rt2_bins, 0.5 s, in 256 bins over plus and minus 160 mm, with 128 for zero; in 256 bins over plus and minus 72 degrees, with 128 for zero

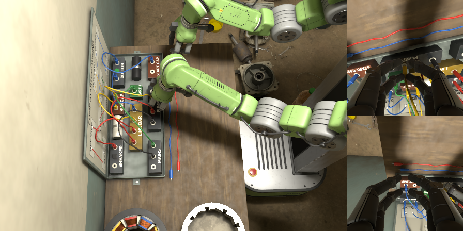R 506 -196 136, 27 2 -96, -8 100 -1, 12, tips 18 -14 147, 18 14 147, -18 14 146, -18 -14 146. L 581 -22 80, 27 -4 -96, 26 97 3, 12, tips 18 14 147, 18 -14 147, -18 -8 145, -18 10 146. Base. Camera 513 462 1274, 1 -33 -94, -100 2 -2

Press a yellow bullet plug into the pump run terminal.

0 128 128 128 128 128 128 231 128 128 128 128 128 128 128 128 128 128 128 128 127 127 124 128 128 128 229 128 128 128 128 128 128 128 128 128 128 128 128 128 128 128
